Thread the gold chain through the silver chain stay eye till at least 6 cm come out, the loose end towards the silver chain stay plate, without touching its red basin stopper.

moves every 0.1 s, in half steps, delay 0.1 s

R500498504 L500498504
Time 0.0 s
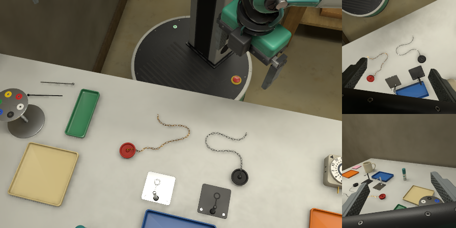C566 R413640374536507407407495464110e443663501 L535642339501600500568499426110e622609362

L496502504502496500500e501488492
L492508503506488501494e502472482
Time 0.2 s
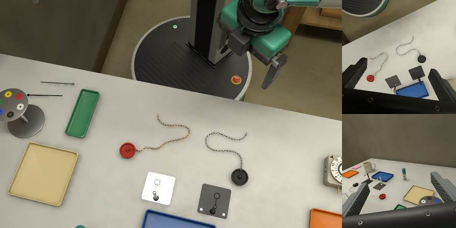C566 R413640375536507407407495464110e443663501 L535642339501600500568500426110e622609362

L484514502510480503500e503454472
L478522502514472503493e499454466
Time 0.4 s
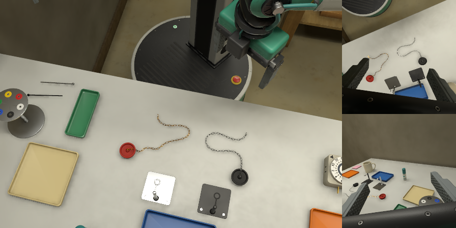C566 R413640375536507407407495464110e443663501 L533644339500600503572502430104e622606360

L476526502516468502500e491476473
L476526502517468504494
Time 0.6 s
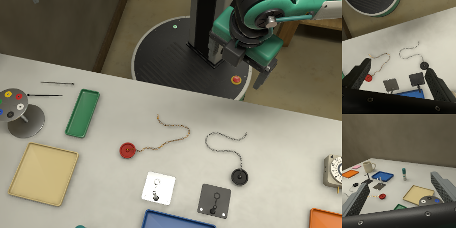C566 R413640374536507407407495464110e443663501 L530648339498599510581508442097e621600355

L476526502517468504500
L476528504517466504494
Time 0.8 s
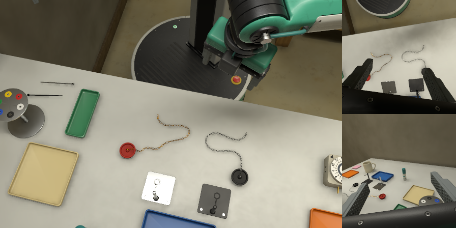C566 R413640374536507407407495464110e443663501 L528650339496599515586511450091e621601355

L476528504517466504500
L476528502517468504494
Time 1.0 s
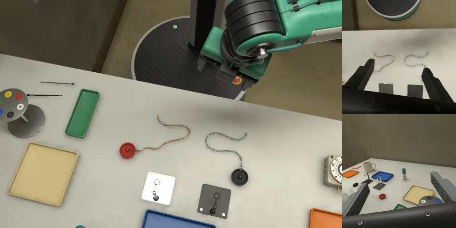C566 R413640375536507407407495464110e443663501 L526653339492598520591515462085e619603355

L478528500517468504500
L478528502516466502493
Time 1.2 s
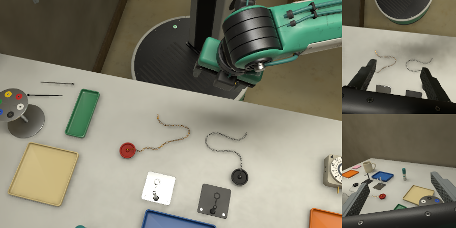C566 R413640375536507407407495464110e443663501 L523657339488596525595518475079e618606355

L480530502516468502500
L480530500517468504494
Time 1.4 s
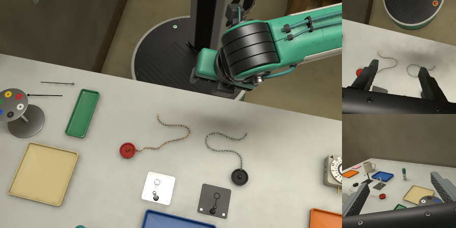C566 R413640375536507407407495464110e443663501 L521660339484594530597520488072e617610356

L482530502517466504500
L482530500517466504494
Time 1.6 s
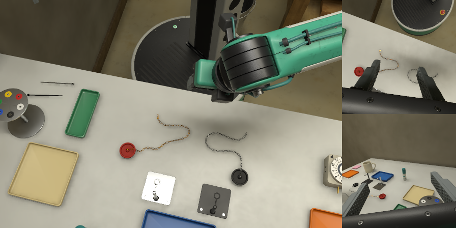C566 R413640375536507407407495464110e443663501 L519664338479592534598522502066e615614358

L482530500517468504500
L484530500516468502493
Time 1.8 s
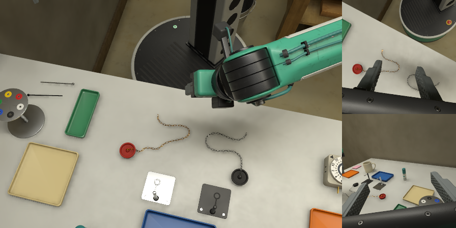C566 R413640375536507407407495464110e443663501 L517667338473589536596523516060e615618361

L484532500516466502500
L484532502516466502494
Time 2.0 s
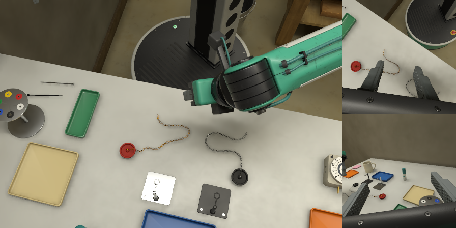C566 R413640375536507407407495464110e443663501 L515671338468587538593522529053e613622363

L486532501517468504500
L488532499517468504494
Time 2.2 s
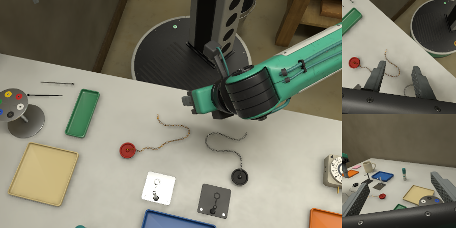C566 R413640375536507407407495464110e443663501 L513675338462584539588521542047e613626366

L488534499516466502500e488536537
L488534499514466503494
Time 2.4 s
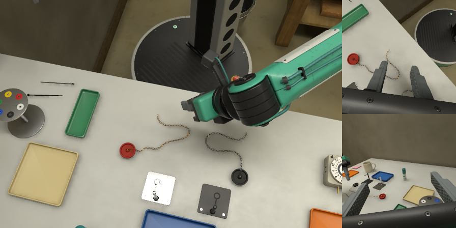C566 R413640375536507407407495464110e443663501 L511680338454580539580518557041e611631372

L490534499514466503500
L492534499517468504493
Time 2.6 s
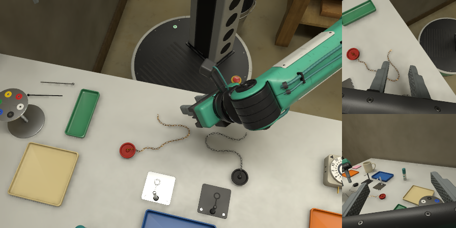C566 R413640375536507407407495464110e443663501 L510683337450578538574516565035e610633374

L492534499517468504500
L492534499516466502494
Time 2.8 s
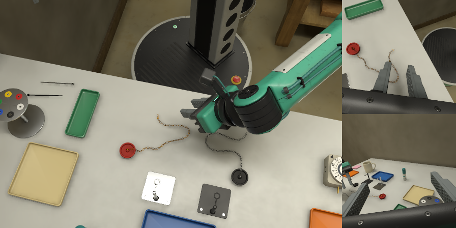C566 R413640375536507407407495464110e443663501 L509687337444574537566513574028e609636378

L494534499516466502500
L494534501516468502500
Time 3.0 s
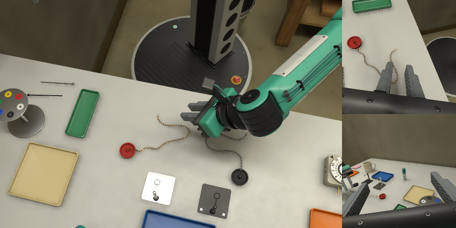C566 R413640375536507407407495464110e443663501 L508690337439572534556508583022e608639382

L494534501514472503500
L496532498510476503500
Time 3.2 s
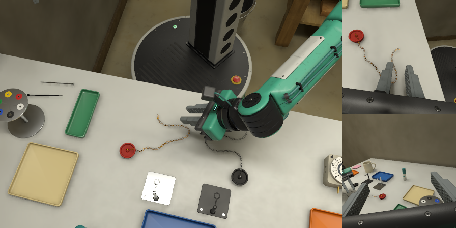C566 R413640375536507407407495464110e443663501 L507695336433568530543502590022e606643388

L498532500506484501500
L498534502
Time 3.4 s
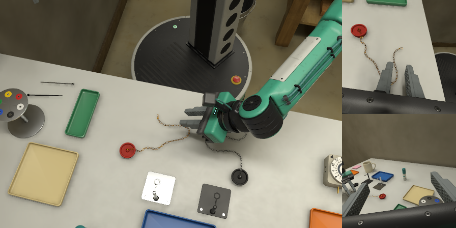C566 R413640375536507407407495464110e443663501 L507699336431567528537500593022e605644390

L498524502
L498510500
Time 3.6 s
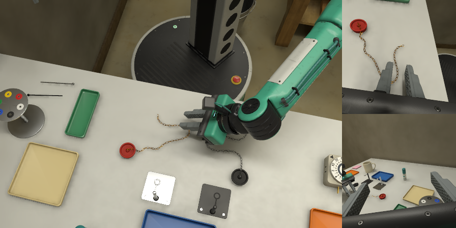C566 R413640375536507407407495464110e443663501 L507702336431567528537500593022e604645391

hold
hold
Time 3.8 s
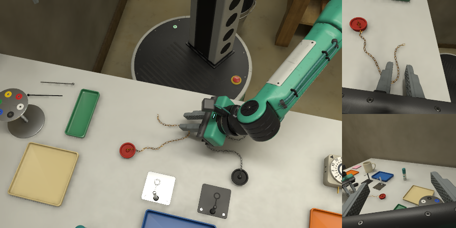C566 R413640374536507407407495464110e443663501 L507703336431567527537500593022e604646391

L500496504
hold
hold
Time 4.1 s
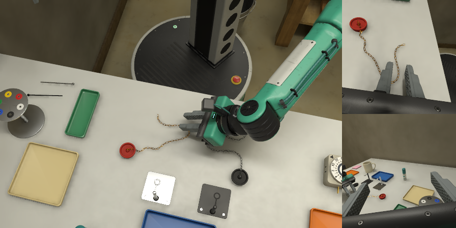C566 R413640375536507407407495464110e443663501 L507703336431567527537500593022e604645391

L500494504
hold
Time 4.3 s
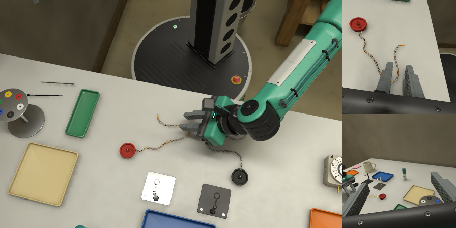C566 R413640375536507407407495464110e443663501 L507702336431567527537500593022e604645391

hold
hold
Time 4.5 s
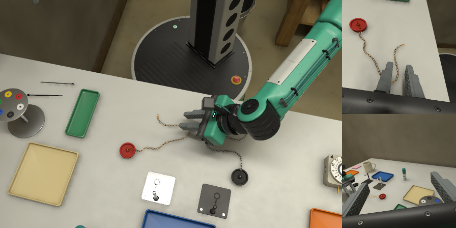C566 R413640375536507407407495464110e443663501 L507702336431567527537500593022e604645391

L500500504
L500506504500502500500
L502510504
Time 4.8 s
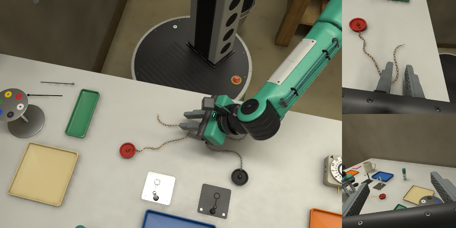C566 R413640375536507407407495464110e443663501 L507703337431567528537500593022e604645391

L502508504
L500508504500502500500
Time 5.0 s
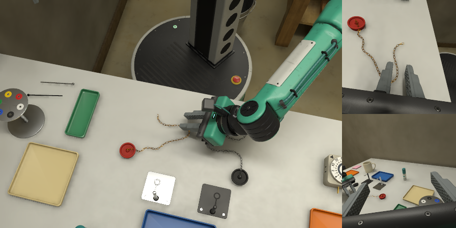C566 R413640375536507407407495464110e443663501 L507704337431567528538500593022e604646391

L500510504
L500510502500502500500
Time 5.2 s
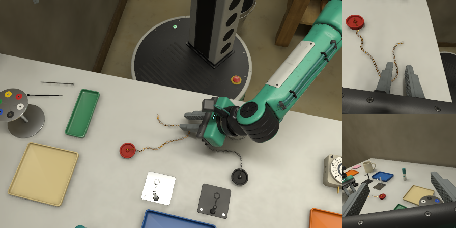C566 R413640375536507407407495464110e443663501 L507705337432567529539500592022e603646391

L500510502
L500510502498502500500
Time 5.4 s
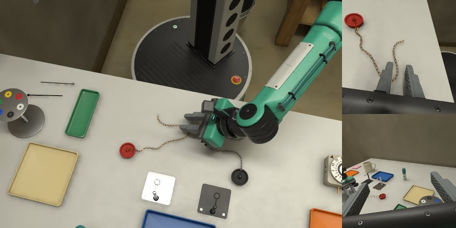C566 R413640375536507407407495464110e443663501 L507706337432567529539500592022e603646391

L502510504
L500508504500502500500
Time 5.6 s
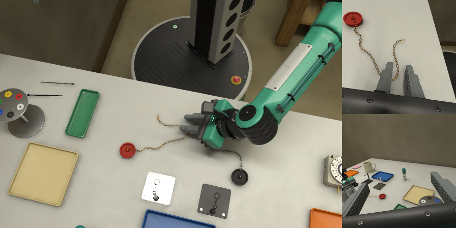C566 R413640375536507407407495464110e443663501 L507708337432567529540500592022e602646391

L500508504
L500506502
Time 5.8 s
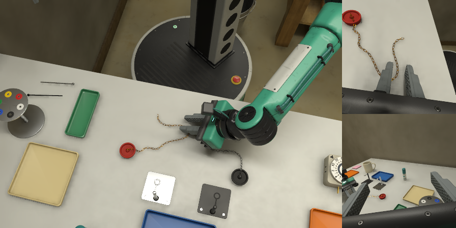C566 R413640375536507407407495464110e443663501 L507709337432567530541500591022e601647390

L500506502
L500506502
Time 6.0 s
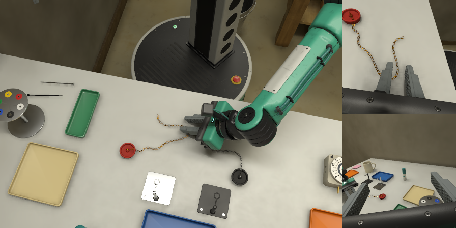C566 R413640375536507407407495464110e443663501 L507710337432567530541500591022e601647390

L500508502
L500506502
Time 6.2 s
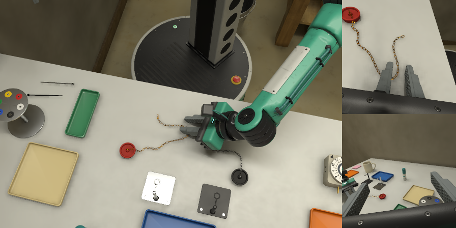C566 R413640375536507407407495464110e443663501 L507711337432567530541500591022e601647390

L500506502
L500498502
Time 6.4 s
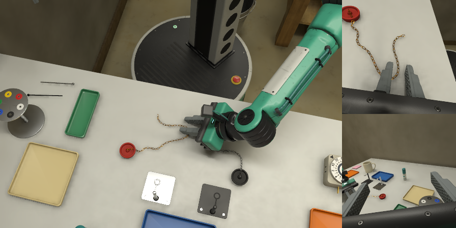C566 R413640375536507407407495464110e443663501 L507711337432567530541500591022e601647390

hold
hold
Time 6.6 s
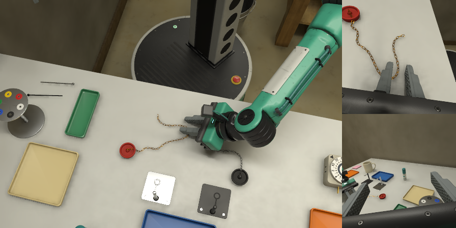C566 R413640375536507407407495464110e443663501 L507711337432567530541500591022e600647390

hold
hold
hold
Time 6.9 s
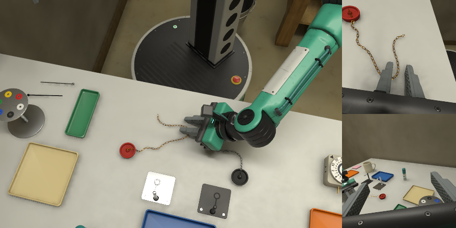C566 R413640375536507407407495464110e443663501 L507711337432567530541500591022e601647390

L500498502500500500478
hold
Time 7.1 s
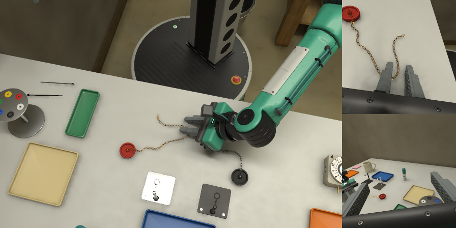C566 R413640375536507407407495464110e443663501 L507711337432567530541500591020e601647390

hold
hold
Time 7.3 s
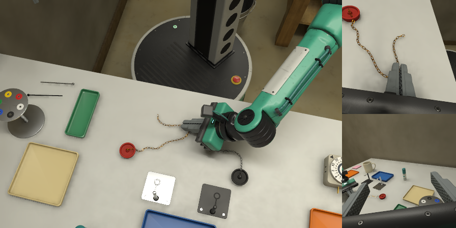C566 R413640375536507407407495464110e443663501 L507711337432567530541500591002e601647390

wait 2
L494490499500498500509
L487480495500494500500
L479470490502490500509
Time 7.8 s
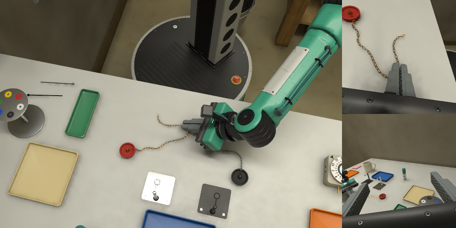C566 R413640375536507407407495464110e443663501 L507711337432567530540499592004e600647390

L471460489506486501500
L462450484508480501500
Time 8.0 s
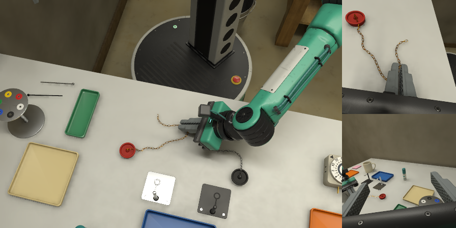C566 R413640375536507407407495464110e443663501 L504707335431566527535498594004e600648390

L458446482510474499500
L458446482510470501500
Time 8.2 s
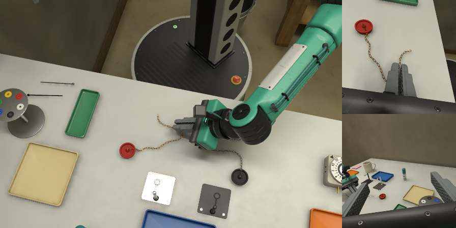C566 R413640375536507407407495464110e443663501 L500701333428566524527495596004e599648389

L460446480510466501500
L462448480512466501500
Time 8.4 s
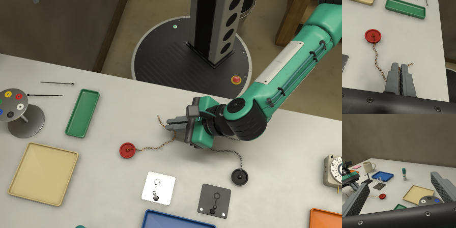C566 R413640374536507407407495464110e443663501 L495696331426565518516491598004e597649390

L464448479512466501500
L467448475512466501500
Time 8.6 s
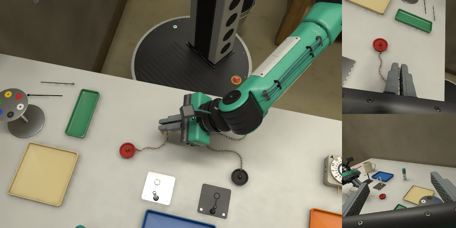C566 R413640375536507407407495464110e443663501 L492692329424564513506488599004e596650391

L471450471512466499500
L478450464512468499500
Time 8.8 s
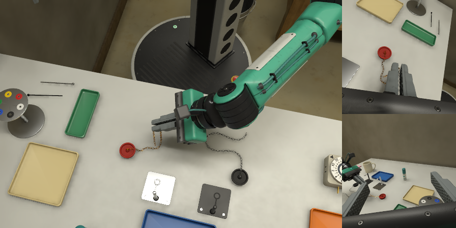C566 R413640375536507407407495464110e443663501 L487685325423564504490482598004e593652391

L486452459510468501500
L493458454510466501500
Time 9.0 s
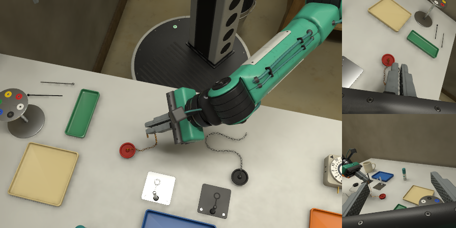C566 R413640375536507407407495464110e443663501 L485680320423564497478478595004e590653390

L503464451512466499500
L513468446512466499500
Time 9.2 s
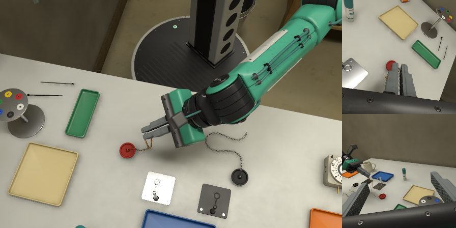C566 R413640375536507407407495464110e443663501 L485677316424564492469475592004e589653389

L521474444512466501500e462516502
L527482447510468501500e447524513
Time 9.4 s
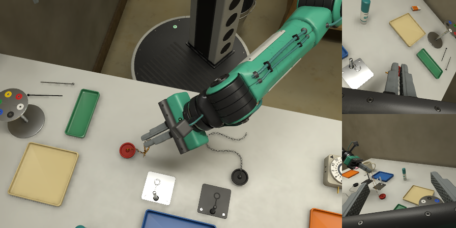C566 R413640375536507407407495464110e443663501 L486673310425565485458471586004e587654388

L530488453510472499500e441524516
L527490463508476499500e443522514
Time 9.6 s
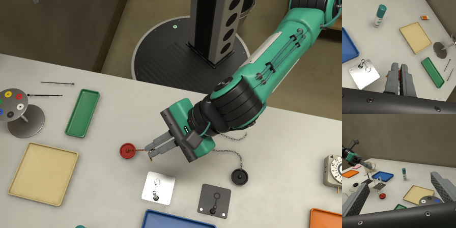C566 R413640374536507407407495464110e443663501 L489671304427565479448467579004e581657390

L522494474506480499500e447518511
L514496483504488500500e457514508
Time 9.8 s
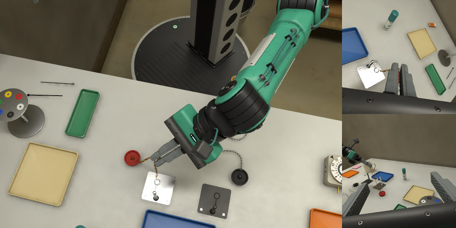C566 R413640375536507407407495464110e443663501 L492670299430566474439464571004e573660392

L507498491502494498500e466508505
hold
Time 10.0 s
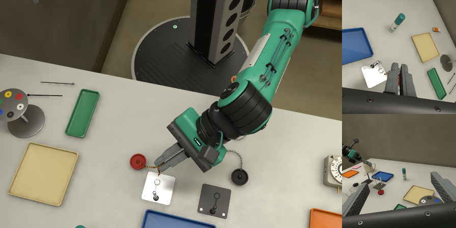C566 R413640375536507407407495464110e443663501 L493670297431567472437463568004e569661393

hold
hold
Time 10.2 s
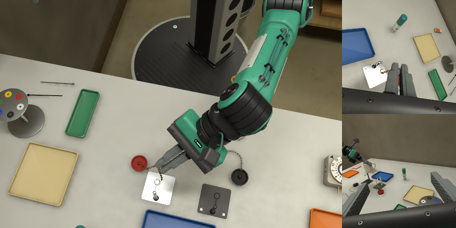C566 R413640375536507407407495464110e443663501 L493670297432567472436463568004e569661393

L502496502
hold
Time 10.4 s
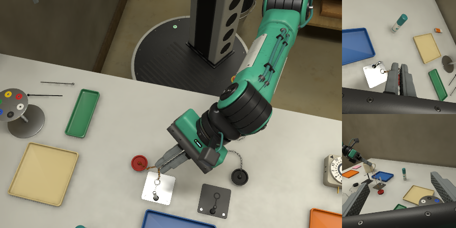C566 R413640375536507407407495464110e443663501 L493670297432567472436463568004e569661393

hold
hold
